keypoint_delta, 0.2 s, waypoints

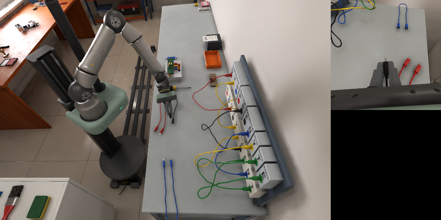R -58 827 620, 17 58 -80, -96 -8 -27, 11. Base. Camera 1710, -8 79 61, 99 10 0

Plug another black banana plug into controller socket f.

R514478487516499508540497506 B500500500
